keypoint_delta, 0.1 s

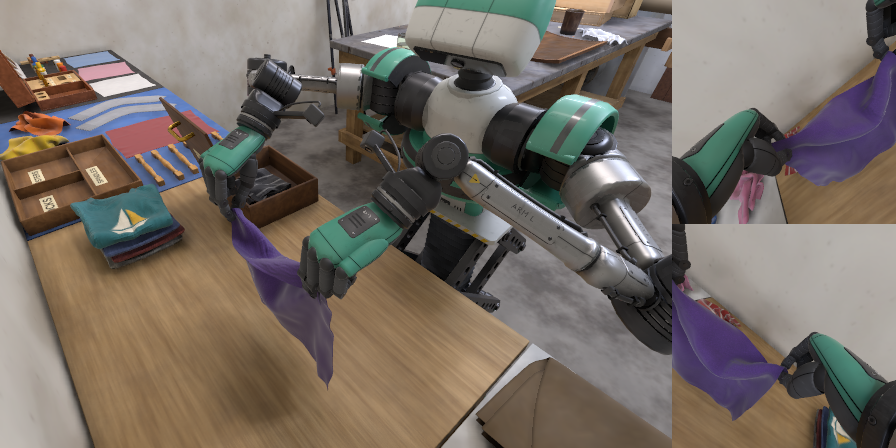R -168 377 494, -10 98 -19, -63 -21 -75, 0, tips 13 46 121, 17 53 124, 7 45 63, -10 43 56, -22 42 51. L -18 378 331, -22 97 -8, 84 23 49, 0, tips 15 -43 122, 17 -55 123, 7 -45 63, -10 -43 56, -22 -42 51. Base. Camera 641, 0 63 78, 100 0 0

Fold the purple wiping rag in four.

R498483501499500500494497494t509534477i508465475m500500500r500500500l500500500 L499482498497500498497499498t506464477i508536476m500500500r500500500l500500500 B500500500
